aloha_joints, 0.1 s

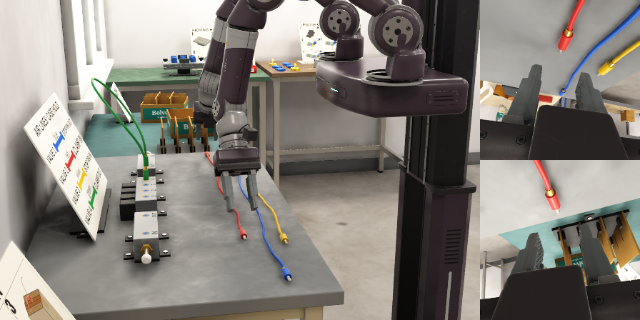R joints 19 37 58 68 -87 31 -23, 409 -432 74, 3 -55 -83, 100 -4 6, 44. L joints -16 44 43 82 -57 38 -14, 397 213 72, -3 55 -83, -99 -10 -3, 42. Torso joints 870. Base. Camera 581 1440 532, -14 -95 -28, -99 15 -1
[-0.277, 0.772, 0.755, 1.428, -1.002, 0.664, -0.239, 0.44, 0.335, 0.646, 1.018, 1.192, -1.511, 0.542, -0.410, 0.47, 0.870, 0.000, 0.000, 0.000]

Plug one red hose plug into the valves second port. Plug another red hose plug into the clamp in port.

[-0.314, 0.851, 0.755, 1.370, -1.046, 0.722, -0.235, 0.44, 0.303, 0.716, 1.038, 1.134, -1.578, 0.609, -0.408, 0.47, 0.870, 0.000, 0.000, 0.000]
